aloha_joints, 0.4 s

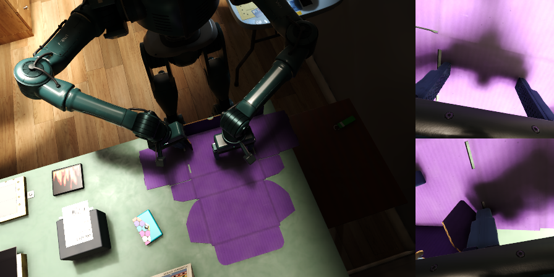R joints 105 41 -117 103 -69 55 -127, 453 -117 325, -1 34 -94, -1 -94 -34, 0. L joints 90 14 -97 74 -88 83 -121, 525 40 318, 1 0 -100, -1 -100 0, 100. Torso joints 439. Base. Camera 854 -88 1259, -39 6 -92, 28 96 -6
[1.576, 0.250, -1.700, 1.291, -1.537, 1.445, -2.107, 0.91, 1.832, 0.713, -2.047, 1.799, -1.204, 0.956, -2.222, 0.00, 0.439, 0.000, 0.000, 0.000]

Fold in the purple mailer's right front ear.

[1.564, 0.247, -1.707, 1.286, -1.540, 1.435, -2.111, 0.91, 1.841, 0.614, -2.051, 1.858, -1.259, 0.893, -2.053, 0.00, 0.439, 0.000, 0.000, 0.000]
